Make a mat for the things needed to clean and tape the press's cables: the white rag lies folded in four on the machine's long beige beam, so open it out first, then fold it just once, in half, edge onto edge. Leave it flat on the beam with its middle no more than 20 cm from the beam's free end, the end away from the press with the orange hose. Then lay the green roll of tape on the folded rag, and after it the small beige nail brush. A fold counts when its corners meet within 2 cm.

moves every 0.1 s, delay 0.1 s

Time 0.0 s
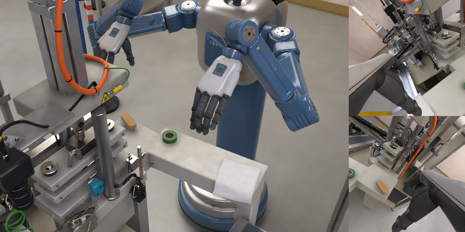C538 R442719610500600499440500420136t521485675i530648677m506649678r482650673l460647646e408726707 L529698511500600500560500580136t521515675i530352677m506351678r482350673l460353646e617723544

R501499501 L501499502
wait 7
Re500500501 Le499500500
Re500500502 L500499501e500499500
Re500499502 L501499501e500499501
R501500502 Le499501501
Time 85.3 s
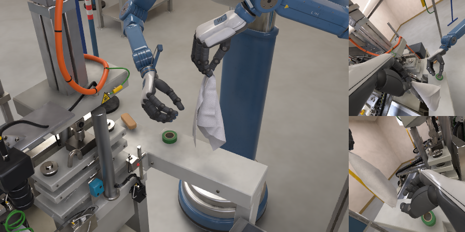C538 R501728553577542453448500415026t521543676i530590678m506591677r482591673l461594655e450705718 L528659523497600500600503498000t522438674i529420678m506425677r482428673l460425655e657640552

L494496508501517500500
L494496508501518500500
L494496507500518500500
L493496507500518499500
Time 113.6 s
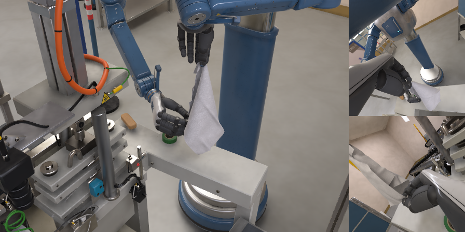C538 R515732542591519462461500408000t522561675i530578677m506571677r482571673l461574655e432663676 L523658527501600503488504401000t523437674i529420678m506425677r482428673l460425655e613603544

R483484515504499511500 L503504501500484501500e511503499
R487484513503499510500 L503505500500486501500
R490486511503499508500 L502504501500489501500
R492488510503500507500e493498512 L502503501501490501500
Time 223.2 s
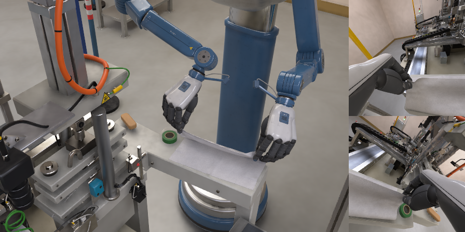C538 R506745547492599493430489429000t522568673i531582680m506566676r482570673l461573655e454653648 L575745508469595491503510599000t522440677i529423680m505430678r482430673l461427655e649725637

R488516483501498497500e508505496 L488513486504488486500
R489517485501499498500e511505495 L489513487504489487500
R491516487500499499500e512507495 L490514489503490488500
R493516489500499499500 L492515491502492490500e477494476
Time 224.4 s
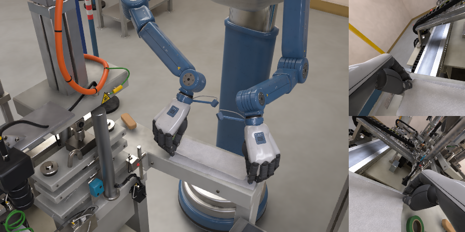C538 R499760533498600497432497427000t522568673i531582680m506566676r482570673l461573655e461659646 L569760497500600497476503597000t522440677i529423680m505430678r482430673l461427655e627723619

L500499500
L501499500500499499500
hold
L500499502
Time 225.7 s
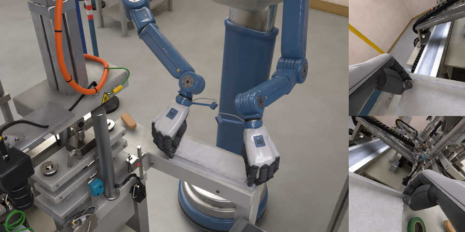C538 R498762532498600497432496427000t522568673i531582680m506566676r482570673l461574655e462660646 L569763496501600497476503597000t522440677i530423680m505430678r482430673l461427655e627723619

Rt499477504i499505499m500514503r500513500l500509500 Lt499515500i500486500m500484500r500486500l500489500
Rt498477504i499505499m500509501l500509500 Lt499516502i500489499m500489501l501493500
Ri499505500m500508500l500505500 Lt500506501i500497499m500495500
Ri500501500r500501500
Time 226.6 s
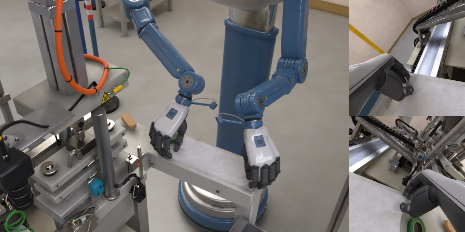C538 R498762532498600498432497427023t521543677i530587678m506587678r482587673l461590655e462660646 L569762496501600497476503597020t521454677i530413678m505413678r482413673l461410655e627723619

R498494500t500500501 L500492499
R496487498t500497500i500503500m500503500r500503500l500503500 L501484496m500501500
R495476499t500496499i500506500m500505500r500506500l500506500 L502474495t500501500i500499500m500500501r500498500l500499500
R495469503500501500500t500501499i500502500m500501500r500501500l500501500e491484499 L502466496t499506501i500497501m500498501r500495500l500496500
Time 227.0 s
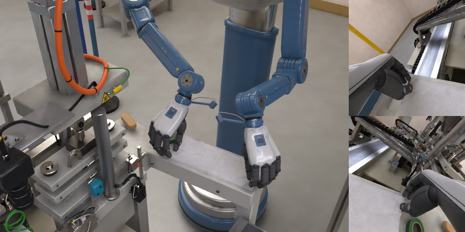C538 R497760532498600497432496427023t521543678i530587678m506587678r482588673l461591655e461659646 L570760495501600497476503597010t522447675i530416677m506414677r482417673l461414655e626723617

R496468512500505500500t500500499i500503500m500503500r500503500l500503500e490484499 L506459501t499509502i500496501m500497500r500493500l500494500
R497472520500509500500t500499500i500502500r500502500e491489501 L510456507t499508502m500497500
R498481528500511500500t500495500i500506500m500507500r500506500l500506500e492496504 L513462511
R499487532501512500500t500498500i500502500m500502500r500502500l500502500e493500506 L513471512i500499500
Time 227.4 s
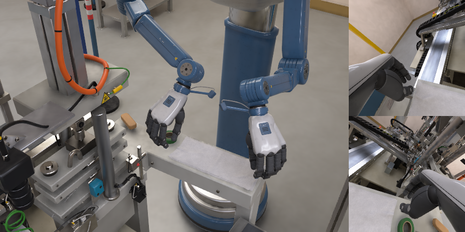C538 R495748535497600497427496432029t521541676i530592678m506592678r482592673l461595655e455653647 L572744494501600496476504597021t521455676i530412678m506411678r482411673l461408655e627721614

R500495534502512500500t500496500i500504500m500504500r500504500l500504500e495504506 L509485508
R501500534502512500500t500498500i500501500m500501500r500502500e497507506 L503495504
R500503534501512500500t500495500i500505500m500505500r500505500l500505500e497508506 L500500501
R500503532502511500500t500493500i500507500m500507500r500507500l500507500
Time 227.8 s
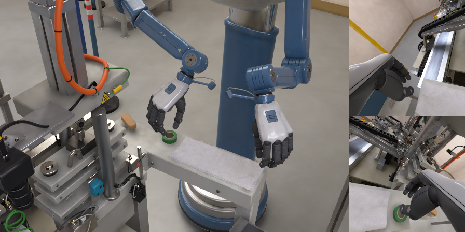C538 R495745548497600497416496445038t521537676i530596678m506596678r482597673l461600655e451653651 L576737497501600496476504597024t521456677i530411678m506411678r482410673l461408655e629721614

R501502522502507500500t500490500i500510500m500510500r500510500l500510500
Rt500489500i500511500m500511500r500511500l500511500
Rt501489500i500511500m500511500r500511500l501510500
Rt501489500i500511500m500511500r500510500l501508500
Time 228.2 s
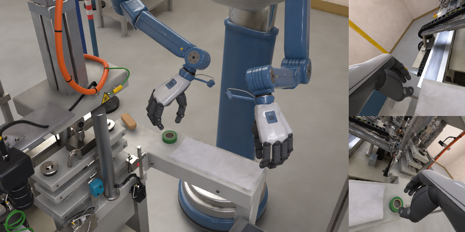C538 R495746557497600497411496455058t521527676i530606678m506607678r482608673l461611655e449656653 L576737497501600497476503597024t521456677i530411678m506411678r482410673l461408655e629721613

Ri500507500r500507500l500507500
hold
L499498503
hold
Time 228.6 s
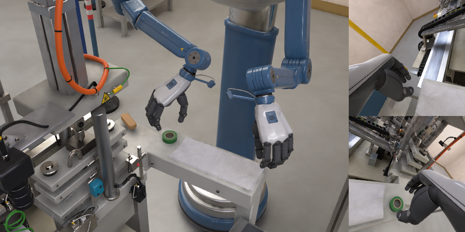C538 R495746557497600498411496455079t522517676i530617678m506617678r482618673l461621655e450656653 L576737497501600497476503597024t521456677i530411678m506411678r482410673l461408655e629721613

L499498503
hold
hold
R500499502
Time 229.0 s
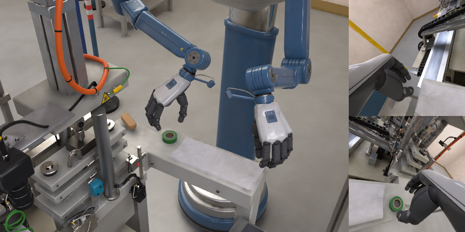C538 R495746557497600498411496455080t522516676i530617678m506617678r482618673l461621655e450656653 L576737497501600497476503597024t521456677i530411678m506411678r482410673l461408655e629721613

R500507501 L502497504500501500500
R502520499 L504495508499502500500
R503530498 L508493513498503500500
R502532500e514516498 L512492517498504500500
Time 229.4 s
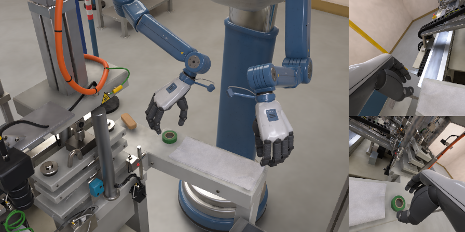C538 R495751556497600499411497455080t522516676i530617678m506617678r482618673l461621655e451658653 L577736499501600496478504597024t521456677i530411678m506411678r482410673l461408655e631721614

R501527502e511512499 L515491520498505500500
R500518503e507509500 L517491523498505500500e524501512
R500510503e505507500 L519491526498506500500
R499505502e504504499 L521490528498506500500
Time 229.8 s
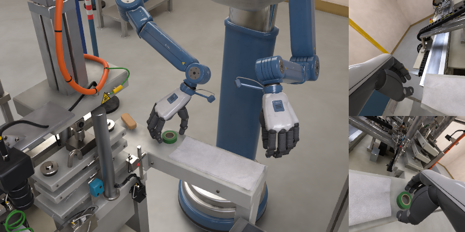C538 R496762556497600499411497454080t522516676i530617678m506617678r482618673l461621655e455663653 L583733507501600492484508598024t521457677i530411678m506411678r482410673l461408655e640722621

Rt500506500i500496500m500497500r500496500l500497500 L523491529498507500500
Ri500495500m500495500r500495500l500496500 L525493531498507500500
Rt500507500i500492500m500492500r500492500l500493500 L527495532498507500500
Ri500495500m500495500r500495500l500492500 L527496532498507500500
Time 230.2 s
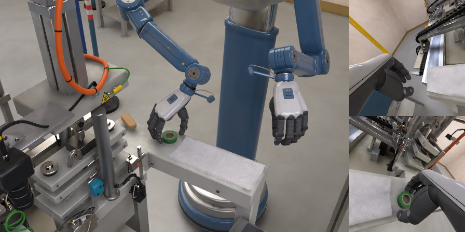C538 R496762556498600499411497454074t521518676i530613678m506614678r482614673l461617655e455664653 L593729519500599488494512599024t521457677i530411678m506411678r482410673l461408655e654723632

Rt500508500i500494500m500494500r500493500l500490500 L527496532497507500500
Rt500511500i500492500m500493500r500492500l500490500 L528498533497507500500
Rt500512500i500490500m500491500r500490500l500489500 L528499532498507500500e539486537
Rt500512500i500489500m500490500r500490500l500490500 L526500531498506500500e536484535
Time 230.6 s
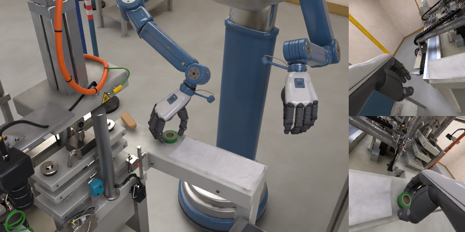C538 R496762556498600499411498454060t521523677i530604678m506605678r482604673l461605655e455664653 L605728531499599483505517598024t521457677i530411678m506411678r482410673l461408655e670720649

Rt500499500i500501500m500490500r500495500l500495500 L524501528498505500500
Rt501512498i500495499m500499499l500501500 L522502525499505500500
Rt502526495i499489497m500497498 L519502521499504500500
Rt503538491i499483496m500495497 L515501518499503500500
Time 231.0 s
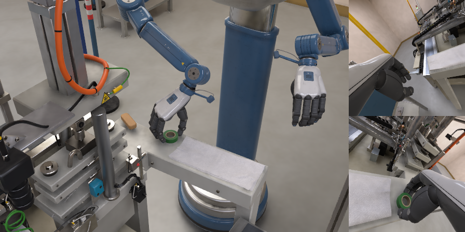C538 R496762556498600499411497455054t521525677i530600678m506601678r482598673l461599655e455664653 L615729542497598480513520597024t521457677i530411678m506411678r482410673l461408655e684713665

R499499502t503535492m500493498 L510501513499502500500
R499493502t503536491i499480495m501489497r500498500l500498500 L505500507
R499482501t503534492i499478495m501487497r500497500l500497500
R499469501e493485497
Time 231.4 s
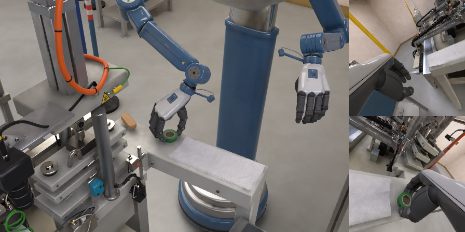C538 R496761556497600498411497454052t521529676i530602678m506603678r482597673l461599655e455664653 L619729546496598479515521596024t521457677i530411678m506411678r482410673l461408655e689709674

R499470502e494486497
R500483503e498492497
R501495503
hold
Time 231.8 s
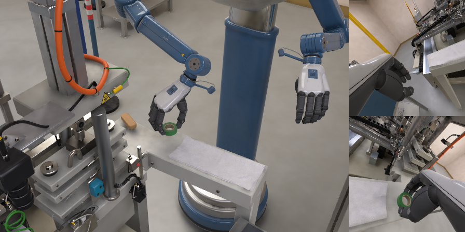C538 R496752556497600498411496455052t521529676i530601678m506602678r482595673l461598655e452659652 L619729546497598479515521597024t521457677i530411678m506411678r482410673l461408655e690709674

hold
hold
hold
R499500501 L499499501
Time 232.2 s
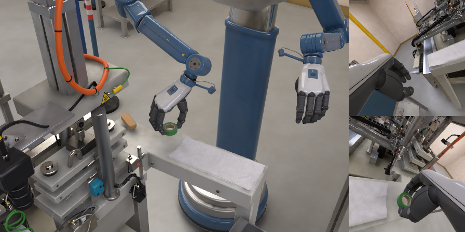C538 R496752556497600498411496455052t521529676i530601678m506602678r482595673l461598655e452659652 L619729546497598479515521597024t521457677i530411678m506411678r482410673l461408655e690709674

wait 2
R500498502
hold
R501498501
R506495497500497500500
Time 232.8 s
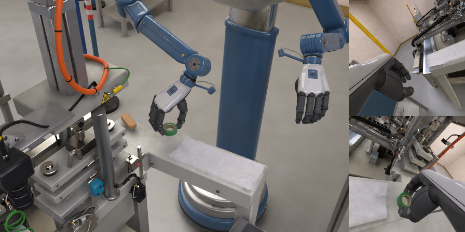C538 R496752555497600498411496455052t521529676i530601678m506602678r482595673l461598655e452659652 L619730546497598479515521597024t521457677i530411678m506411678r482410673l461408655e689709673

R514492492500494500500
R522490486500492500500
R528490483500491500500e517494485
R534491479499490500500e522493481
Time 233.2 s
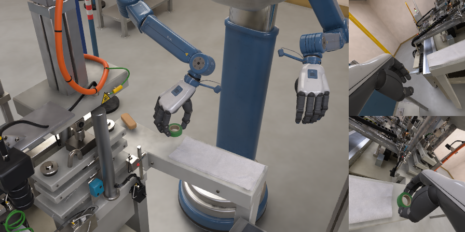C538 R502749551497600499415497447052t521529676i530601678m506602678r482595673l461598655e455658649 L619729546497598479515521597024t521457677i530411678m506411678r482410673l461408655e689709673

R537492475499490500500e527497481
R541494472499489500500e534514486
R543496471499489500500t502534491e539529493
R543501472499489499500e543534495
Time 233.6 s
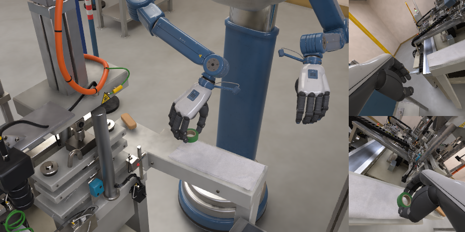C538 R519747539497600499425497434052t521529676i530601678m506602678r482595673l461598655e466658642 L619730545497598479515521597024t521457677i530411678m506411678r482410673l461408655e689709674

R541504473498490499500e543524492
R538506475497490500500e542519493
R535509477497490500500e539515494
R529512482498490500500
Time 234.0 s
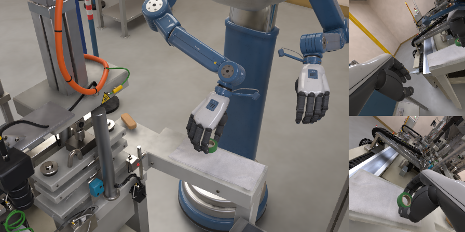C538 R536749527498600499436498424052t521529676i530601678m506602678r482595673l461598655e484668639 L619729546497598479515521597024t521457677i530411678m506411678r482410673l461408655e689709674

R523514486498491500500
R516515490497492500500
R510516495497493499500
R505515499498495499500
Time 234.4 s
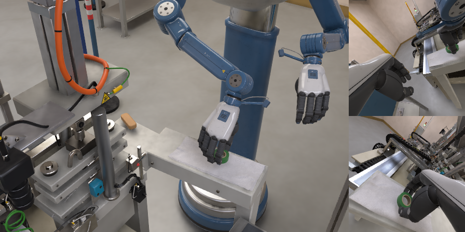C538 R545756520497600498446497416052t521529676i530601678m506602678r482595673l461598655e495671637 L619730545497598479515521597024t521457677i530411678m506411678r482410673l461408655e689709673

R500513501
R499509502
R499506503
Rt503537491i499478495r500499500l500499500
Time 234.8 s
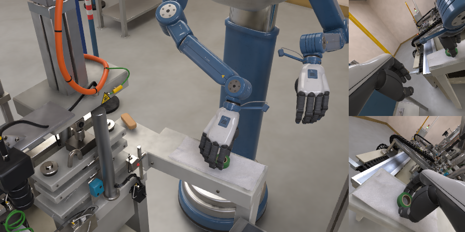C538 R546761520498600498449497414052t521529676i530601678m506602678r482595673l461598655e497673638 L619729546497598479515521597024t521457677i530411678m506411678r482410673l461408655e689709674

Rt503536491
R499499502t502526495i499486497m500493498r500504500l500504500
Rt501505499i500501499m500503499r500514500l500514500
Rt500491500i500511500m500510500r500514500l501517500
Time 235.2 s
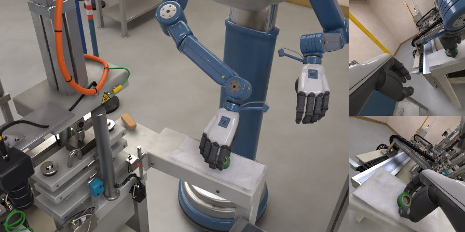C538 R546762520498600497449497414052t521529677i530602678m506603678r482596673l461599655e497674638 L619730546497598479515521597024t521457677i530411678m506411678r482410673l461408655e689709673

Rt500489500i500512500m500511500r500515500l501514499
Rt500487500i500511500m500509500r500509500l500508499
Rt500494500i500504500m500503500
R500498502
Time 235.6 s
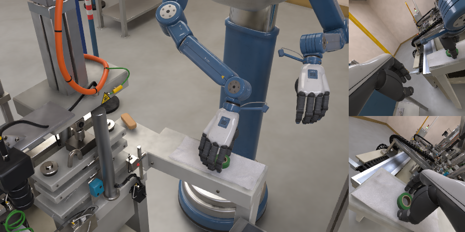C538 R546762520498600497449497414076t521518676i530615678m505615678r482614673l461617655e497674638 L619730546497598479515521597024t521457677i530411678m506411678r482410673l461408655e689709673

R500497502t501499500i500499500
R500491502t501500500
R500485502t500501500e499492496
R499487502
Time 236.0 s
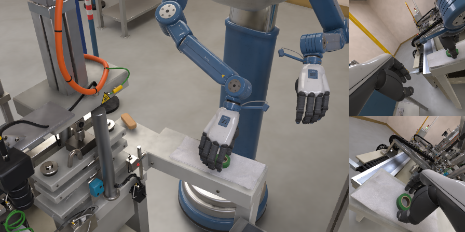C538 R546760520498600497449496414076t522517676i530615678m506614678r482614673l461617655e497673638 L619730546497598479515521597024t521457677i530411678m506411678r482410673l461408655e689709673

hold
Rt500501500
hold
hold
hold
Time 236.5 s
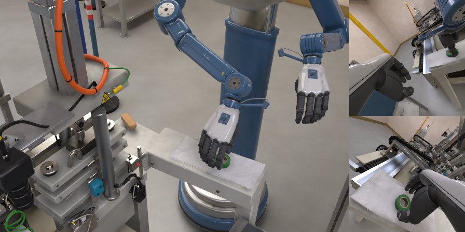C538 R546758520498600497449497414075t521518676i530615678m506614678r482614673l461617655e496672637 L619730546497598479515521597024t521457677i530411678m506411678r482410673l461408655e689709674

R500498502
R500497502
hold
R500498502
hold
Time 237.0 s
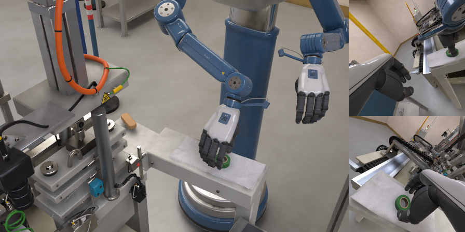C538 R546758520498600497449497414075t521518676i530615678m506614678r482614673l461617655e496671637 L619730546497598479515521597024t521457677i530411678m506411678r482410673l461408655e689709674

hold
R498490503500502500500
R496482505500504500500
R493478506500504500500t500501500i500499500m500499500
R489480509500504500500
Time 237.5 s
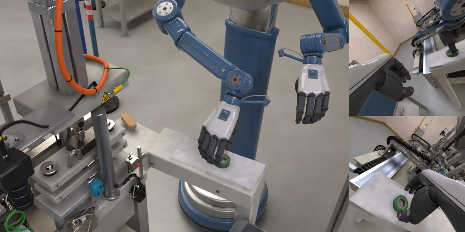C538 R545753521498600497446496416075t521519676i530615678m506614678r482614673l461617655e494671637 L619730545497598479515521597024t521457677i530411678m506411678r482410673l461408655e689709674

R484481512500505500500
R479483514500505500500r500499500l500499500e482494502
R475484516501505500500t500501500i500499500e478494504
R471485519501505500500e475496507
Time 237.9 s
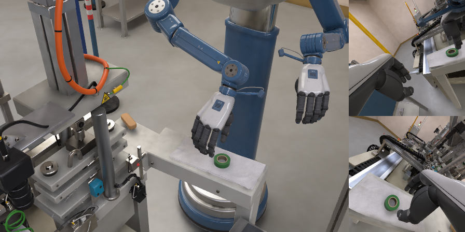C538 R538746525498600496440495420073t521519676i530614678m506614678r482614673l461617655e486669639 L619729546497598479515521597024t521457677i530411678m506411678r482410673l461408655e689709674

R467488522501505500500m500499500e472498511
R463489524501505500500t500501500i500499500e469498514
R459491526501506500500e467499516
R457493528501506500500e466500519
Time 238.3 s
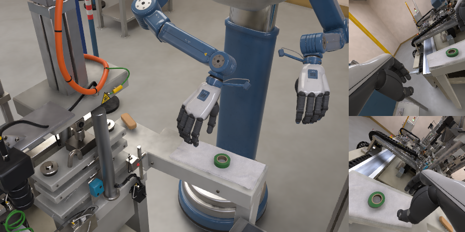C538 R524741533497600496434495425072t522520676i530613678m506613678r482614673l461617655e473668644 L619730546497598479515521597024t521457677i530411678m506411678r482410673l461408655e689709674

R454495529502506500500e466500522
R452496530502505500500t500501500i500499500m500499500r500499500l500499500e465499525
R451498531501505499500t500504500i500498500e465499527
R450499532501506500500t500501500i500499500e466499529
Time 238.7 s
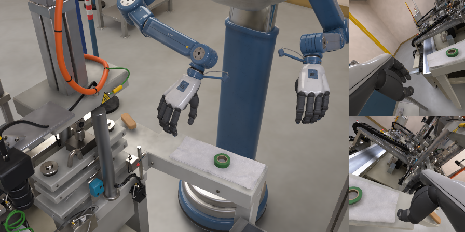C538 R505739545497600496428495430070t522521676i530612678m506612678r482613673l461616655e457669654 L619729546497598479515521597024t521457677i530411678m506411678r482410673l461408655e689709674

R450500532501506500500e468499530 L500499502
R451502531501505500500m500499500r500499500l500499501e470498530
R452504531501505500500e472498531
R453505530501506500500l500499500e475498530
